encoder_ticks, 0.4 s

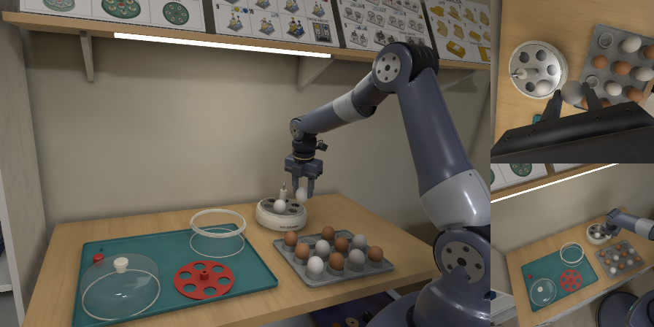R joints 10 42 74 -13 59 71, 574 -132 166, 6 -20 -98, -96 -26 0, 41. Torso joints 572. Base. Camera -52 612 540, 75 -59 -29, -60 -79 7
2160,2522,2895,1903,2723,2856,41,572,0,0,2048

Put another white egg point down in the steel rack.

2159,2649,2579,1918,2906,2815,36,572,0,0,2048
